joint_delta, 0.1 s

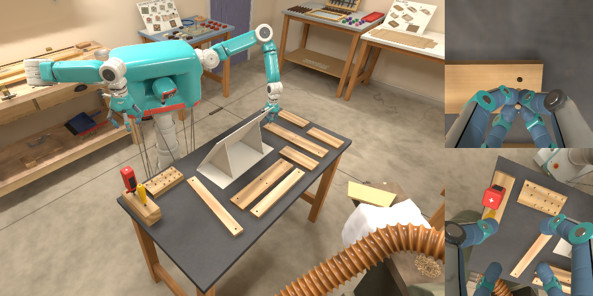R joints 108 61 -79 98 -65 95 151, 438 -199 414, 0 0 -100, 0 100 0, 58, tips 0 -36 123, 35 0 123, 0 35 123, -35 0 123. L joints 24 111 -78 110 -83 33 -107, 201 599 70, 0 0 -100, -37 -93 0, 2, tips 0 7 122, 8 0 123, 0 -9 123, -8 0 123. Torso joints 496. Base. Camera 1374 -197 1033, -70 29 -65, 38 93 1

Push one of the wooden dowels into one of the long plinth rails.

R500500500500500500500501t500500500i500500500m500500500r500500500 L494487498494480491516498t499490494i482498488m498521486r520498487 B500500500
